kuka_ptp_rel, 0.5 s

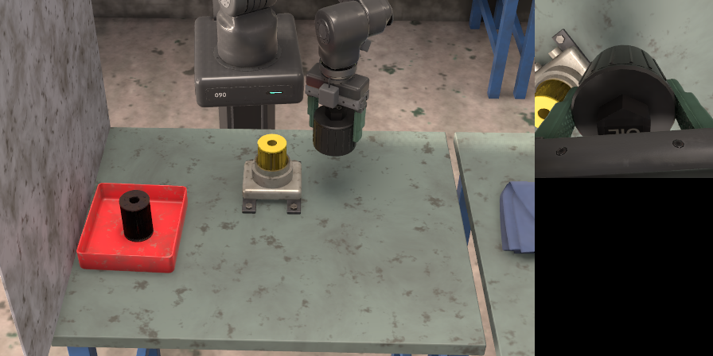R joints -24 35 80 0 65 -122, 556 150 171, 0 1 -100, 56 83 1, 84. Torso joints 432. Camera 1910 -61 1221, -76 4 -65, 6 100 -1

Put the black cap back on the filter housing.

PTP_REL {A1 9.97, A2 -4.70, A3 6.52, A4 -0.06, A5 -1.80, A6 -35.93}
GRIP(73.0)
